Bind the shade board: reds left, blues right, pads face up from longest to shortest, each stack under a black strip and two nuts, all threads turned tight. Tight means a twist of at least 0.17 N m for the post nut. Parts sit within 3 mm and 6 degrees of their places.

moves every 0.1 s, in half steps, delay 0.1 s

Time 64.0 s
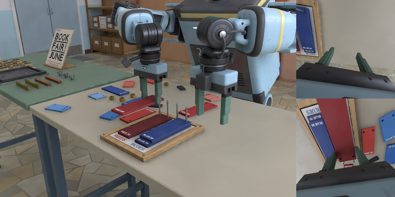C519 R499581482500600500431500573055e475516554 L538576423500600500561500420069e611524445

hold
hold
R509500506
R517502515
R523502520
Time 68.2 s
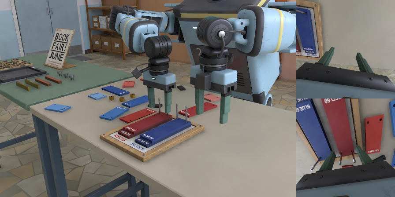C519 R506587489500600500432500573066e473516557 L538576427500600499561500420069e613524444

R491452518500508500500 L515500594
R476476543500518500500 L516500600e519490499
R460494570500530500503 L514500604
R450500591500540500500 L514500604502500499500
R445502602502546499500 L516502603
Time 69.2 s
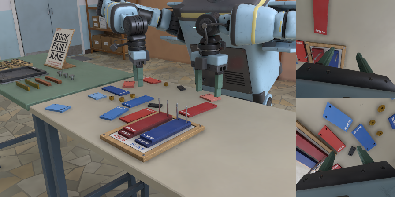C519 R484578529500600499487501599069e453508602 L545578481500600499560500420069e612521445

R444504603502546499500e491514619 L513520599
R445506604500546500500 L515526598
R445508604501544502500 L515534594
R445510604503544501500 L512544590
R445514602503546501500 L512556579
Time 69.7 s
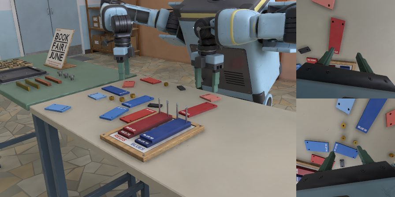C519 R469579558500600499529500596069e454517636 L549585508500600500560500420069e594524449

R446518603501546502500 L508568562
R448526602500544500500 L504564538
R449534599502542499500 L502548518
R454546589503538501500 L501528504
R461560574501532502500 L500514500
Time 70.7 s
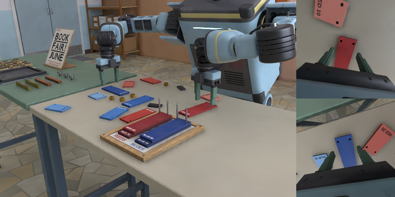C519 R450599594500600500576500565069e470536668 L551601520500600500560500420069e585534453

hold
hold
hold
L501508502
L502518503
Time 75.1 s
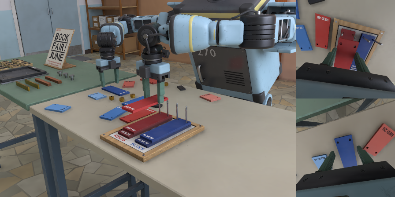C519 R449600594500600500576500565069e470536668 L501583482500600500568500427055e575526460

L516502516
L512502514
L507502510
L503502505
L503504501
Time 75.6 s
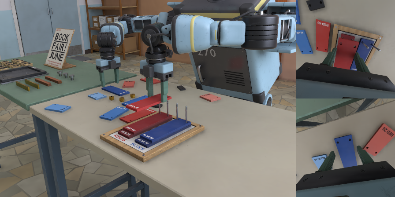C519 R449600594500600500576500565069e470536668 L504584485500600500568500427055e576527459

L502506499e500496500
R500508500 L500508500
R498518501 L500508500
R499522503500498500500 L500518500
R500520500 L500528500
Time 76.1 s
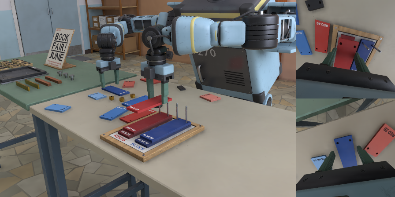C519 R449602595500600500576500565069e470536668 L504586485500600500568500427055e576527459

R500516500 L500538500
R500510500500500500471 L500542500
L500542500
L498536501
L500524500
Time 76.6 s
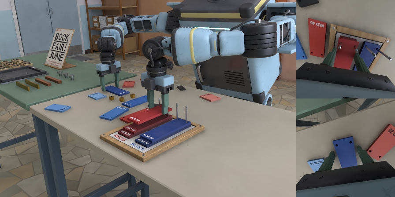C519 R449605595500600500576500565069e470536667 L504598485500600500568500427055e575534460

L500514500
L500506500
hold
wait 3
L500502500500500500511
hold
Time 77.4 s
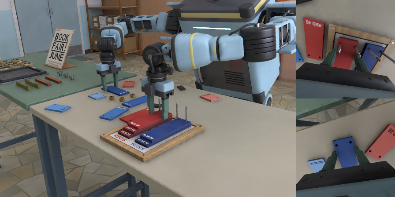C519 R449605595500600500576500565055e470536667 L504600485500600500568500427056e575535460

hold
hold
R500490500 L500490500
R501472497 L500474500e502480499
R507454486500484500500 L506450494500508500500e508466494
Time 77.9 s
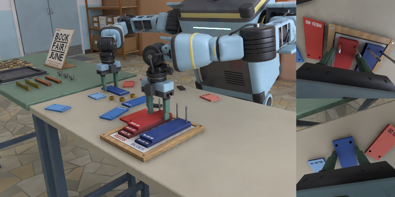C519 R449603595500600500576500565055e470536668 L504598485500600500568500427066e575533460

R519438463500460500500 L514426486500522500500e518458488
R531438438500436500500 L529420471500544500500e536460478
R539448421501418497500 L545432453500570500500e552468470
R544462411501408497500 L555450442500584500500e560480467
R545474410499406498500 L558470442500590500500e567490467
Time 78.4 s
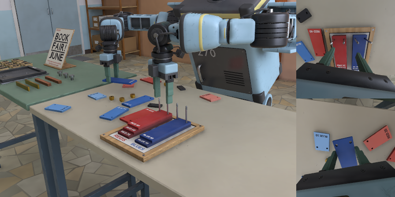C519 R457589580500600500531500595055e460528654 L512580477500600500533500406066e587524453

R544480411499406498500 L558482442500592500500e565498471
R545482412499404498500 L558490442500592500500e564504474
R546486411499404498500 L558496439500592500500e562506478
R546490411499406498500 L558498439497590499500e564506481
R545490410499406498500e486484396 L558500442498590501500e564508484
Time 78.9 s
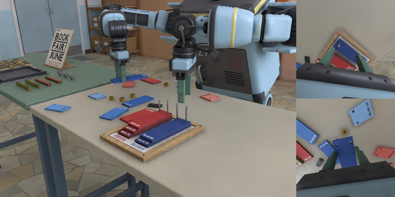C519 R470584556500600501443500582055e452518627 L528576461500600500449500414066e605524446

R545494412499404498500e492492397 L558502442500592500500e563508487
R545496412500404500500e500492399 L558502442500592500500e561506490
R544494411500404500500e506492397 L558498442498592501500e560504493
R546496411499404498500e513496400 L559500441497592499500e557508495
R546498411499404498500e518500404 L558500439499592498500e557506498
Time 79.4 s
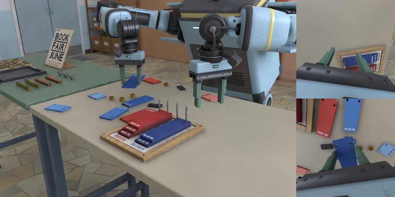C519 R482582531500600501400500505055e452516598 L545576445500600500401500483066e623527443

R545498412500406500500e523504405 L553500443500588500500e553504500
R545498412500406500500e530508408 L548500449498580501500e544504502
R545500412499404498500e535508412 L540500459498564501500
R545500412499404498500 L527500472500544500500
R544502415500404500500 L514502486499524498500
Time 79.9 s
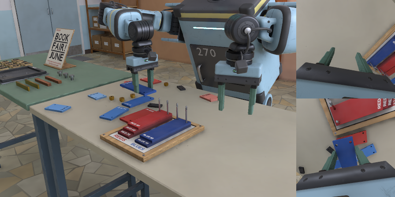C519 R495582507500600501435501424055e461518572 L558577432500600500414500552066e634528444

R545498412500404500500 L504498495
R545500412500404500500
R545500412499404498500
R544500415499406498500
R542500419498410501500
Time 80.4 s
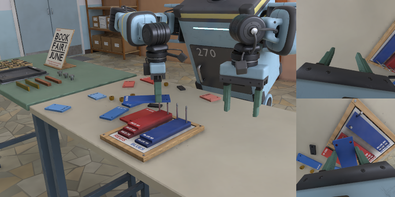C519 R507582483501600501520501402055e478523550 L559577431500600500418501558066e634528444

R535500431498424501500
R524500450498446501500
R514500471498466501500
R506500487500482500500
R501500494
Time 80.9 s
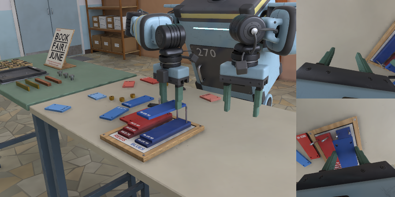C519 R515582468500600500568500427055e490526541 L559577431500600500418501557066e634528444

hold
hold
hold
hold
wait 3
R508498509
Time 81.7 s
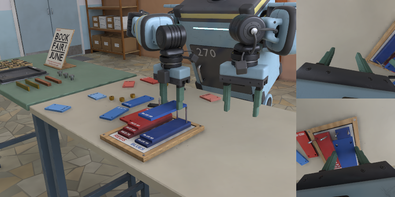C519 R515582468500600500568500427055e490526541 L559577431500600500418500557066e634528444

R516496516
R517498518
R513500516
R508502509
R505502504
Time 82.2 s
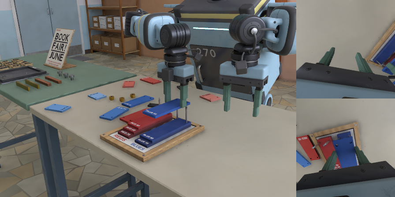C519 R518582472500600500568500427055e488525542 L559577431500600500418500557066e634528444

R503504501
R500506500
R500508500
R500510500
R500518500
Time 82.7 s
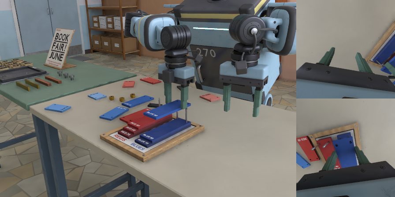C519 R518584472500600500568500427055e488526542 L559577431500600500418500557066e634528444

R500528500
R500538500
R500542500
R500542500e502514499
R500536500
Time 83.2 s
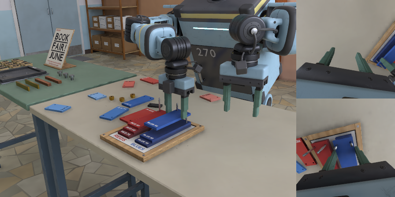C519 R518594472500600500568500427055e488531542 L559576431500600500418500557066e634528444

R501524502
R501516502
hold
hold
R500500500498500501511
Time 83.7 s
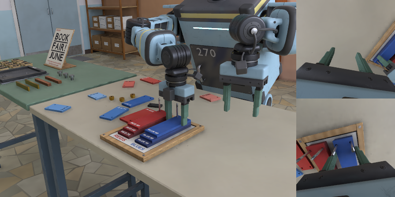C519 R519597472500600500568500427055e488532542 L559577431500600500418501557066e634528444

hold
hold
R499500498
R499498498
R500484500
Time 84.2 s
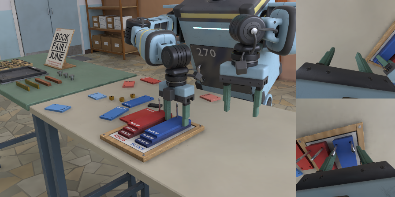C519 R518597472500600500568500427066e488532542 L559577431500600500418500557066e634528444

R500464500
R500438500
R499426503
R494442516
R487470535
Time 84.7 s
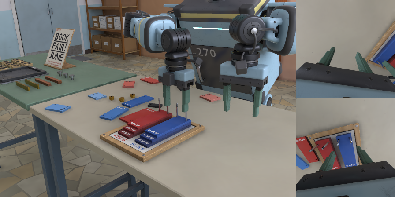C519 R518583473500600499568500427066e486524544 L559576431500600500418500557066e634528444

R476488562
R467496584502502499503
R462500598
R461500600
R461502603
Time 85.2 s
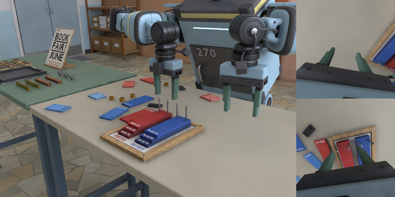C519 R508581499500600500568500426069e468522561 L559577431500600500418500557066e634528444

R462502602e442492587
R462504602e449492589
R464506601e454498593
R462512602e459506597
R462516602e464508604
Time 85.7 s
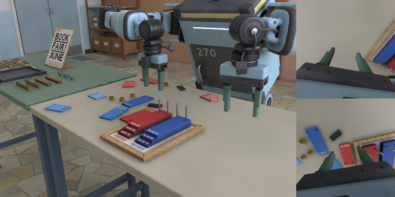C519 R499582524500600499568500426069e454521586 L559576431500600500418500557066e634528444

R463524599
R464530594
R469546586
R476558572
R483554543
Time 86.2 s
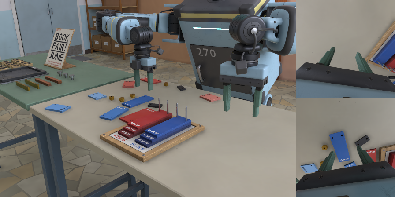C519 R490595549500600500568500426069e449528612 L559576431500600500418500557066e634528444

R492540517
R499524506
R500512500
hold
hold
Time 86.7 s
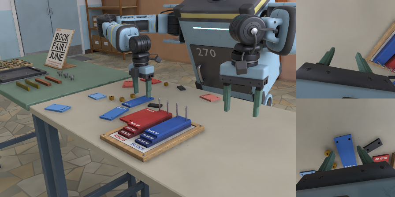C519 R489599550500600500568500426069e449532615 L559577431500600500418500557066e634528444

hold
R501508502
R502520503500498500500e498500501
R502524503e499504498
R501522502
R501518502
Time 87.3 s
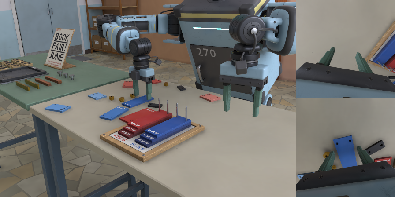C519 R490604551500600500568500427069e449533614 L559577431500600500418501557066e634528444

R500510500
hold
hold
R500500500500500500471
hold
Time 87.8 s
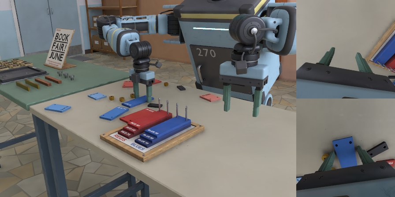C519 R490605551500600500568500427069e449534614 L559577431500600500418500557066e634528444

hold
hold
R500496500
R500482500
R501462494
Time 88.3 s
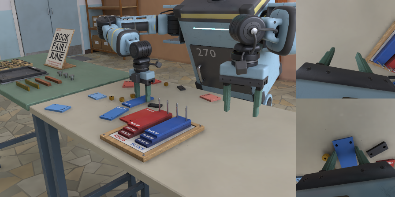C519 R490603551500600500568500427055e449533614 L559577431500600500418501557066e634528444

R507438474
R513422451
R522430428e508458422
R528446409e513466405
R530462398e520476397
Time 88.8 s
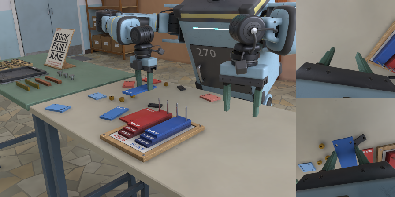C519 R494586536500600501568501427055e451524599 L559576431500600499418501557066e634528444

R531474395e528486397
R531484395e536488399
R532490397
R533492394
R531498392
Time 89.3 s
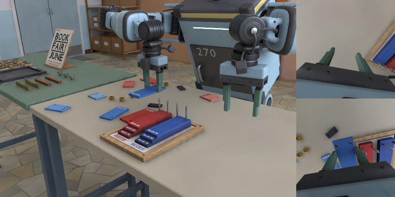C519 R504581504500600501568501427055e461521571 L559577431500600500418501557066e634528444

R531498392
R531500392
R531502392
R529502396
R524500414
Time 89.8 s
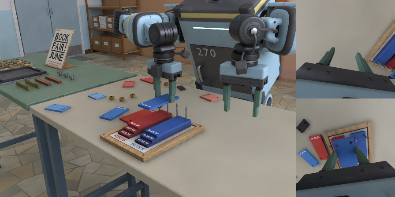C519 R512581478501600501568500427055e481524547 L559577431500600500418501557066e634528444

R517500438
R507502464
R502502482
R498500494498500501500
hold
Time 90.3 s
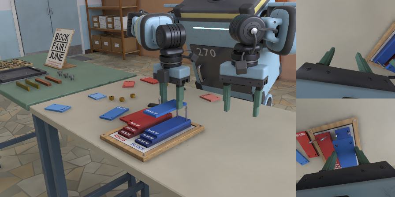C519 R515581468500600500568500427055e490526541 L559577431500600500418501557066e634528444

hold
hold
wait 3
R510502508
R518502517
R518502517
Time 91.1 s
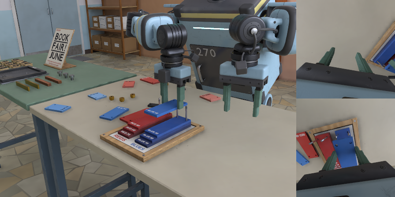C519 R517582470500600500568500427055e489525542 L559577431500600500418500557066e634528444

R513502513
R510504508
R505504504
R501504502
R501506502
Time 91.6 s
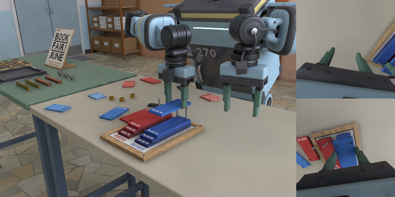C519 R519583472500600500568500427055e488525542 L559577431500600500418500557066e634528444

R500508500
R500514500
R500526500
R500536500
R500542500
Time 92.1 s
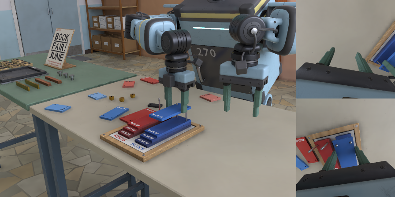C519 R519590472500600500568500427055e488529542 L559577431500600500418501557066e634528444

R500544500e502516499
R500532500
R500518500
R501508502
R500502500
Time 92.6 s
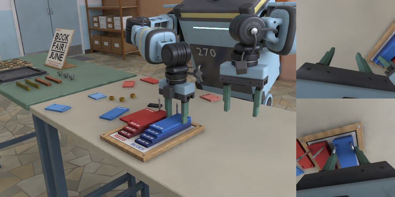C519 R519596472500600500568500427055e488532542 L559577431500600500418501557066e634528444

hold
R500500500
R500500500500500500511
hold
hold
hold
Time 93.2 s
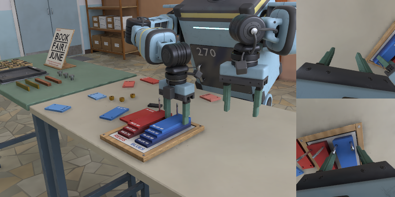C519 R519596472500600500568500427066e488532542 L559577431500600500418501557066e634528444

R500498500
R500484500
R497468502500504500500
R482456512500524500500
R465452523500548500500
R447458533500570500500
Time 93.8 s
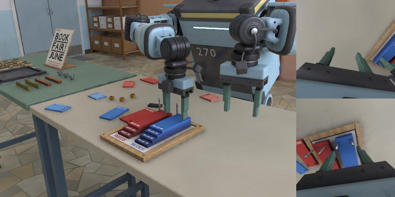C519 R516588474500600500558500419066e484526545 L559577431500600500418500557066e634528444

R440472540500584500500
R437482542500590500500
R435488543500592500500
R435492543500592500500e456482549
R435494543501592502503e460480551
